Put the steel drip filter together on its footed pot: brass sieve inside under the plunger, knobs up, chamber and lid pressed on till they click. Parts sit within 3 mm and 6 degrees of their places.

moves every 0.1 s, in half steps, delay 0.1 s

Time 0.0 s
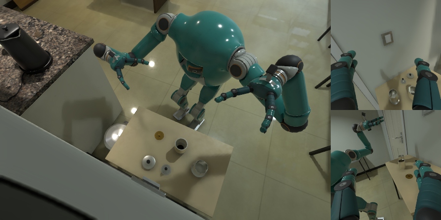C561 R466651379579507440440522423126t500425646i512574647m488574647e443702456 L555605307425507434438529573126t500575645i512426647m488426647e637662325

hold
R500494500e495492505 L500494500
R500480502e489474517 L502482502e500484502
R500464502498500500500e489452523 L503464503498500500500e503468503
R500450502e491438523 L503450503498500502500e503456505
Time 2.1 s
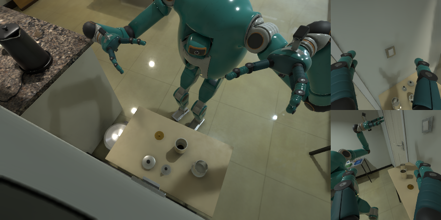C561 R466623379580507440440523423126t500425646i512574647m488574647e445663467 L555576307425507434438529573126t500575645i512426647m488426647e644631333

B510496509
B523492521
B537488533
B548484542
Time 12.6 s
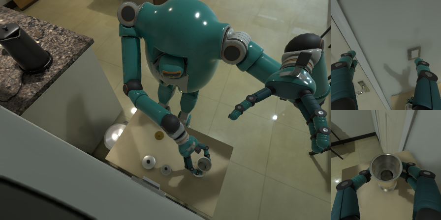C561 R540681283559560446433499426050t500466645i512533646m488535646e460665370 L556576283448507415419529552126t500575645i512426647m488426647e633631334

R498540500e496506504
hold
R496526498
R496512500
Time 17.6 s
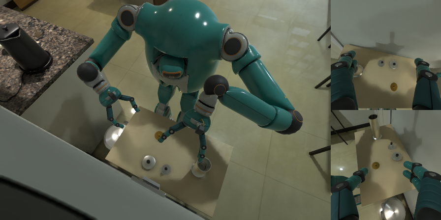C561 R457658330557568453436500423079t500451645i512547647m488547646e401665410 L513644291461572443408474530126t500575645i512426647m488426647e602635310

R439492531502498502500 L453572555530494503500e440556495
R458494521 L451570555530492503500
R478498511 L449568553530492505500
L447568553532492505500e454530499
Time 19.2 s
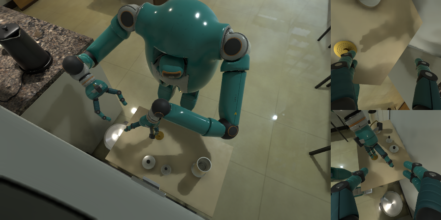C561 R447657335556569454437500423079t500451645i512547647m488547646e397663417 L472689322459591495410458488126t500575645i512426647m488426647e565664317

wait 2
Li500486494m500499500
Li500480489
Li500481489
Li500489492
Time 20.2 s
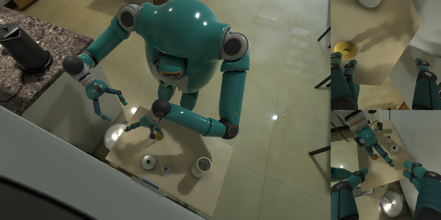C561 R447657335556569454437500423079t500451645i512547647m488547646e397663417 L472689322459591495410458488126t500575645i512404634m488425646e565664317

hold
L504516494
L506532488
L506536490
L502526496
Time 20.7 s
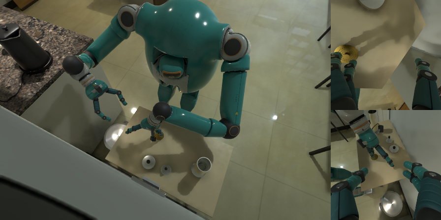C561 R447657335556569454437500423079t500451645i512547647m488547646e397663417 L473694320459591495410458488126t500575645i512404634m488425646e568665318

L500516500
hold
hold
L500500500
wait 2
Li500504503m500495498
hold
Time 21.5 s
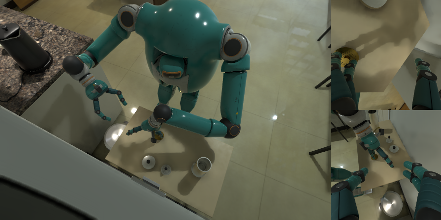C561 R447657335556569454437500423079t500451645i512547647m488547646e397663417 L473696320459591495410458488126t500575645i512404634m488424646e568666319

Li500504503
Li500504503m500497498
Li500504503
Li500504503
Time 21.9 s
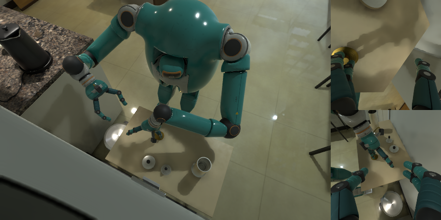C561 R447657335556569454437500423079t500451645i512547647m488547646e397663417 L473696320459591495410458488126t500575645i512408637m488421644e568666319

Lm500496498
Li500504502
hold
Lm500496498
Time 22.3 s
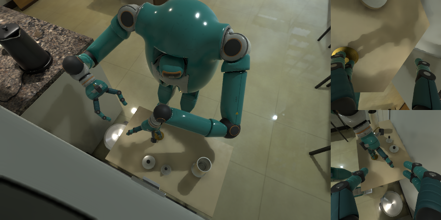C561 R447657335556569454437500423079t500451645i512547647m488547646e397663417 L473696320459591495410458488126t500575645i512410638m488420644e568666319

hold
hold
hold
hold
L500494500
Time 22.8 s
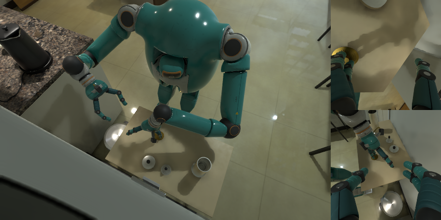C561 R447657335556569454437500423079t500451645i512547647m488547646e397663417 L473696320459591495410458488126t500575645i512410638m488419644e568666319

L500486500
L506468496
L514454488
L529444475
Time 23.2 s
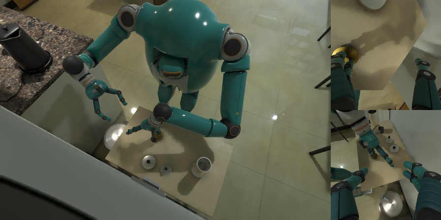C561 R447657335556569454437500423079t500451645i512547647m488547646e397663417 L474691320458591495410458488126t500575645i512410638m488419644e569663317

L543438463
L553438455e542470483
L555442451
L557446453
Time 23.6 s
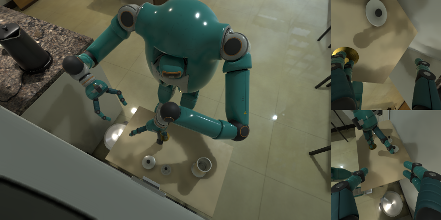C561 R447657335556569454437500423079t500451645i512547647m488547646e397663417 L482680313458591494410458488126t500575645i512410638m488419644e574658314

R500500500 L557444451
L557444451
L557446451
L557448451
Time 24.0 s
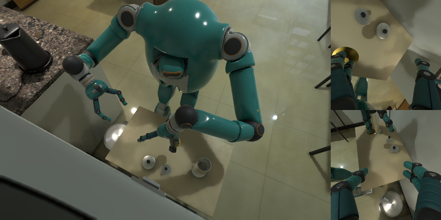C561 R447657335556569454437500423079t500451645i512547647m488547646e397663417 L496666302458591495410458488126t500575645i512410638m488419644e587648310

L561452447
L563464444
L567478442
L569492440498500500500e546490513
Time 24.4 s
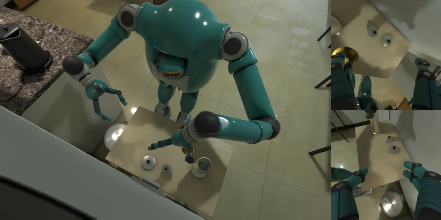C561 R447657335556569454437500423079t500451645i512547647m488547646e397663417 L509657290458591495410458488126t500575645i512410638m488419644e597642311

L565502444e540496515
L547512459
L527514475
L512512490
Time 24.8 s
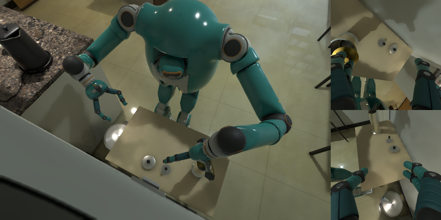C561 R447657335556569454437500423079t500451645i512547647m488547646e397663417 L521657281458590495410457489126t500575645i512410638m488419644e603641313

L504504496
hold
hold
hold
L500506500
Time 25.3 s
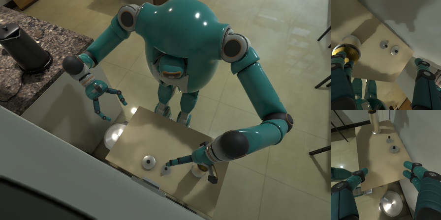C561 R447657335556569454437500423079t500451645i512547647m488547646e397663417 L522659279458591494410458488126t500575645i512410638m488419644e604642314

L498514500
L498518500
L500520500
L500528500
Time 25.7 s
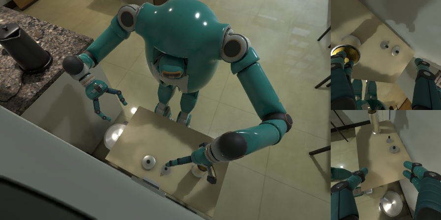C561 R447657335556569454437500423079t500451645i512547647m488547646e397663417 L522662279458591494410458488126t500575645i512410638m488419644e605643315

L500536502
L500538502
L500538500
L500540500
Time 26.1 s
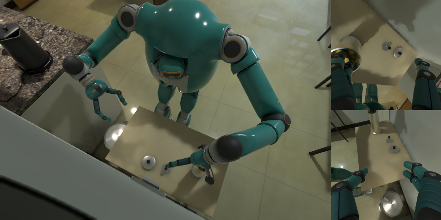C561 R447657335556569454437500423079t500451645i512547647m488547646e397663417 L522670279458591495410458488126t500575645i512410638m488419644e606647317

L500536500
L500528500
L500520500
L500512500
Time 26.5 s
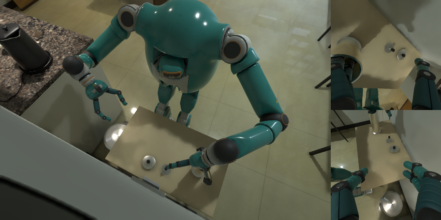C561 R447657335556569454437500423079t500451645i512547647m488547646e397663417 L522676279458591494410458489126t500575645i512410638m488419644e607649319

hold
hold
Li500496497m500501500
hold
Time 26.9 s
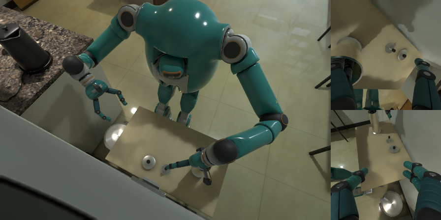C561 R447657335556569454437500423079t500451645i512547647m488547646e397663417 L522677279458591494410458488126t500575645i512409638m488419644e607650319

Li500496497
Li500496497
Li500498499
hold
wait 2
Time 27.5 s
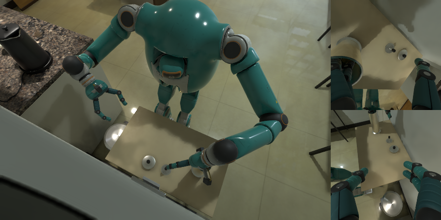C561 R447657335556569454437500423079t500451645i512547647m488547646e397663417 L522677279458591494410458488126t500575645i512404634m488420644e607650319

hold
L500492500
L500482500
L500466500
L500454500i500499500
L500444500e490478484
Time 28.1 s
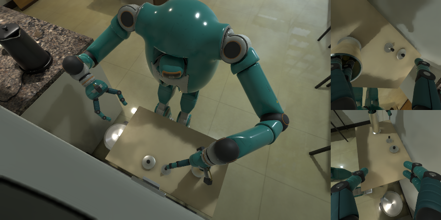C561 R447657335556569454437500423079t500451645i512547647m488547646e397663417 L522672279458591494410458488126t500575645i512404634m488420644e606647317

L500444500e488478484
L500450500i500499498e490478486
L500460498
L500480500i500497498
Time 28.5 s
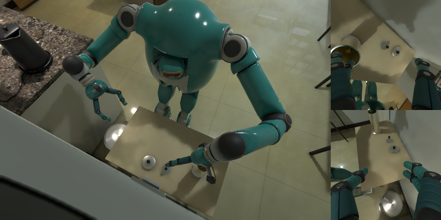C561 R447657335556569454437500423079t500451645i512547647m488547646e397663417 L522661279458591494410458488126t500575645i512404635m488420644e604642314

L500492500i500495496
hold
Li500497497
L496502500500500498500t500497500i500526513m500510503
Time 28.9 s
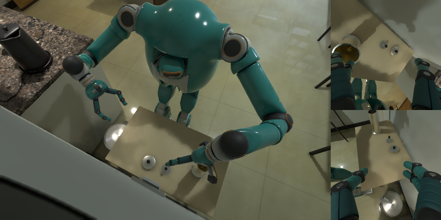C561 R447657335556569454437500423079t500451645i512547647m488547646e397663417 L522659279458591494410458488126t500575645i512401632m488420644e604642314

L478502501502496492500t500488500i500537514m500518503
L456504503504494484500m500517502
L436508504505492476500t500491499i500519503m500513500e425468460
L426518504505490472500t500496500i500514501m500512500e415452458
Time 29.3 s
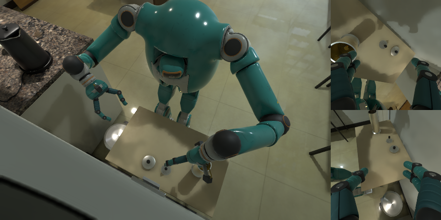C561 R447657335556569454437500423079t500451645i512547647m488547646e397663417 L518659279464593495408463486114t500565646i512433646m488436647e598641311

L432532504505488470500t500497500i500513500m500512500e417458466
L446550503507488470500t500497500i500512500m500512500e421470478
L462564501507488472500t500496500i500512500m500512500e432484486
L478570501505490474500t500493500i500513500m500512500e442500495
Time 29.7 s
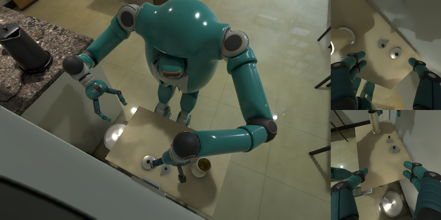C561 R447657335556569454437500423079t500451645i512547647m488547646e397663417 L503668280488599498404488475092t500560646i512450646m488452647e577631303

L490578502504492480500t500490500i500512500m500512500
L496572500500496490500t500489500i500512500m500512500
L500560500500498496500t500489500i500512500m500512500
L500540500t500490500i500512500m500512500
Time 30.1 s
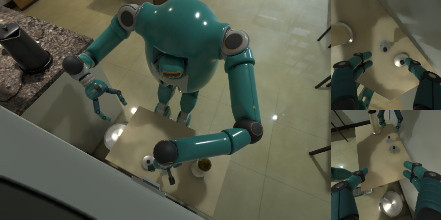C561 R447657335556569454437500423079t500451645i512547647m488547646e397663417 L502682280500600500405500470070t500550646i512463646m488464647e571635304

L500522500t500490500i500512500m500512500
Lt500489500i500505500m500505500
Lt500488500i500505500m500505500
Lt500488500i500503500m500502500
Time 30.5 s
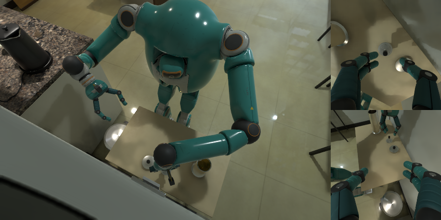C561 R447657335556569454437500423079t500451645i512547647m488547646e397663417 L502688280500600500405500470043t500536646i512476647m488477647e571637304

Lt500491500i500501500m500501500
Lt500493498i500507499m500507499
Lt500496499i500501500m500501500
L500504500t500493498i500505499m500505499
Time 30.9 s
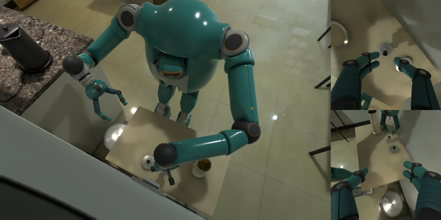C561 R447657335556569454437500423079t500451645i512547647m488547646e397663417 L502688280500600500405500470027t500525645i512480646m488481646e571637304

L500520500t500498500i500501500m500500501
L500538498t500497501
L500542498t500495499i500505499m500505499
L498534500t500484494i500513496m500513495
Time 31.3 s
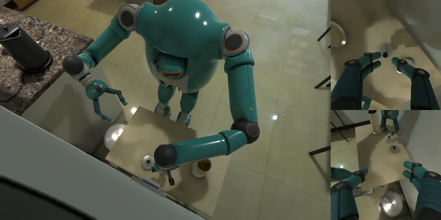C561 R447657335556569454437500423079t500451645i512547647m488547646e397663417 L502693280500600500405500470022t500521645i512482646m488482647e571640305

L500520502t500500501i500499501m500499500
L500508500
Lt500509504i500492503
Lt500503501i500496501
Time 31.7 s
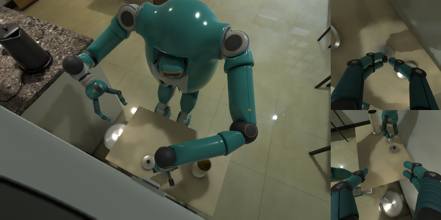C561 R447657335556569454437500423079t500451645i512547647m488547646e397663417 L502697280500600500405500470017t500518645i512484646m488484646e571641306

Lt500496500i500505500m500504500
Lt500494500m500505500
Lt500494500i500506500m500505500
Lt500495500i500506500m500505500
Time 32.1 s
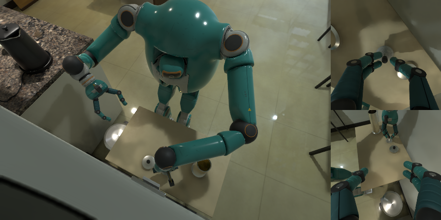C561 R447657335556569454437500423079t500451645i512547647m488547646e397663417 L502697280500600500405500470012t500515646i512486647m488486647e571641306

Lt500494500i500506500m500505500
Lt500494500i500506500m500505500
Lt500499500m500501500
Lt500496498i500503498m500503498
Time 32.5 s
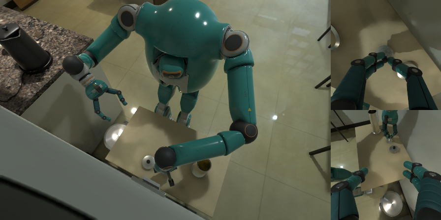C561 R447657335556569454437500423079t500451645i512547647m488547646e397663417 L502697280500600500405500470004t500511647i512491648m488489647e571641306

L500496500t500494496i500504497m500505497
L502474500t500495497i500503498m500504498
L506448500t500495498m500504499
L520428500i500504499
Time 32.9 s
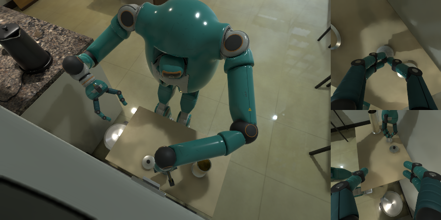C561 R447657335556569454437500423079t500451645i512547647m488547646e397663417 L502693280500600500405500470003t500511645i512492647m488490646e572639305

L534416501
L542410501e540448489
L548412501t500495498m500505498e544434491
L550414501t500494498i500505498e548422495
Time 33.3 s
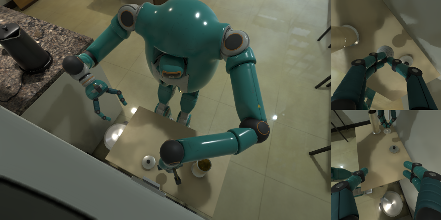C561 R447657335556569454437500423079t500451645i512547647m488547646e397663417 L509675280500600500405500470003t500511645i512492647m488490647e581628303

L554416501e548432501
L568432500e558450509
L580450500e572448518
L588474502e581456528
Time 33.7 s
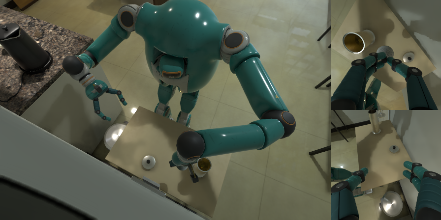C561 R447657335556569454437500423079t500451645i512547647m488547646e397663417 L523659280500600500405500470002t500510646i512492647m488490647e594615305

L590494504
L570510502
L542516501
L520512500
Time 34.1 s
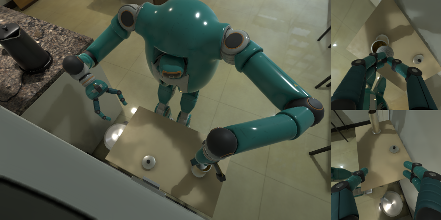C561 R447657335556569454437500423079t500451645i512547647m488547646e397663417 L539658281500600500405500470002t500510646i512492647m488490647e607611311

hold
L502500500
hold
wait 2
L500510498
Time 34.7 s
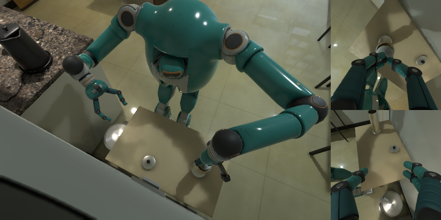C561 R447657335556569454437500423079t500451645i512547647m488547646e397663417 L541659281500600500405500470002t500510646i512492647m488490647e608611311

L500520498
L500522500
L500522500
L500526500
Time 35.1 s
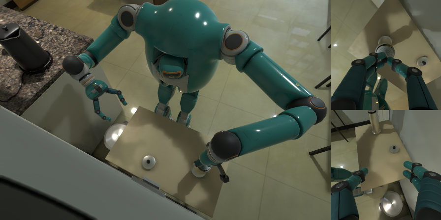C561 R447657335556569454437500423079t500451645i512547647m488547646e397663417 L541662281500600500405500470002t500510646i512492647m488490647e608613311

L500530500
L500532500
L500532500
L500526500
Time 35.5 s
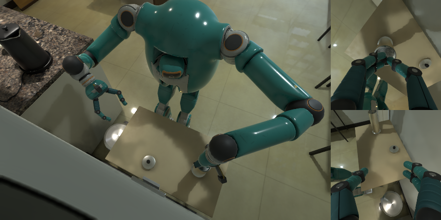C561 R447657335556569454437500423079t500451645i512547647m488547646e397663417 L541669281500600500405500470002t500510646i512492647m488490647e608616311

L500518502
L500510502
hold
hold
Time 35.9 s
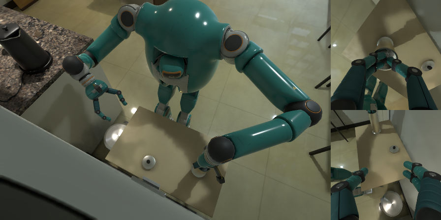C561 R447657335556569454437500423079t500451645i512547647m488547646e397663417 L541673281500600500405500470002t500510646i512492647m488490647e609617312

hold
L500500498t500495498i500504499
Lt500499499i500500499m500501499
L500500500t500503500i500495500m500497500
Lt500505500i500494500m500496500
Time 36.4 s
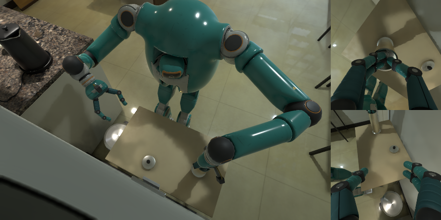C561 R447657335556569454437500423079t500451645i512547647m488547646e397663417 L541673281500600500405500470004t500511646i512491647m488489646e609617311

L500496500t500505500i500494500m500496500
L500490500t500503500i500495500m500496500
L500480500i500496500
L500472500i500499500m500499500
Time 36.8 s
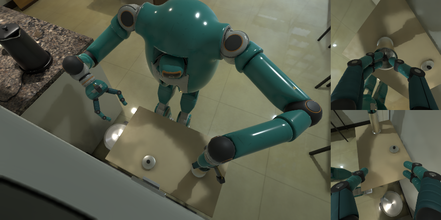C561 R447657335556569454437500423079t500451645i512547647m488547646e397663417 L541671281500600500405500470014t500516646i512485647m488485646e609616311

L500470500i500501500m500501500
L500472500
hold
L500494500
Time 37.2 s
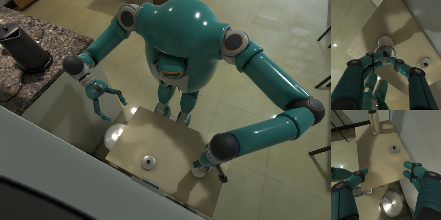C561 R447657335556569454437500423079t500451645i512547647m488547646e397663417 L541665281500600500405500470013t500516646i512485647m488486646e608614311

hold
L500500500
L496500500t500504500i500496500m500495500
L474494503t500508500i500491500m500491500
L448490507i500492500
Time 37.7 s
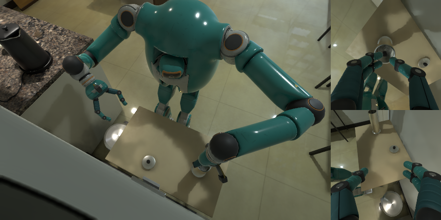C561 R447657335556569454437500423079t500451645i512547647m488547646e397663417 L539665281500600500405500470020t500519646i512482647m488482646e607614310

L420496510
L404506512
L398522512
L398536512
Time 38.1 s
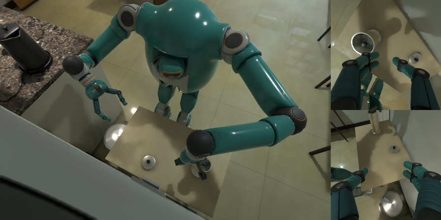C561 R447657335556569454437500423079t500451645i512547647m488547646e397663417 L523665283500600500405500470029t500524646i512477647m488477646e595617305

L400546514
L402550514
L404554514
L406554512
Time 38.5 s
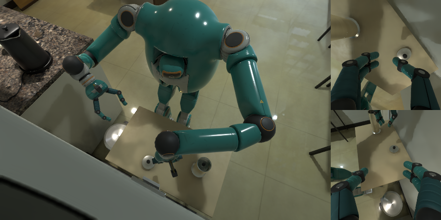C561 R447657335556569454437500423079t500451645i512547647m488547646e397663417 L499677286501600500405501470030t500524646i512477647m488477646e571625302

L410556512
L418556512
L444550507
L472540503
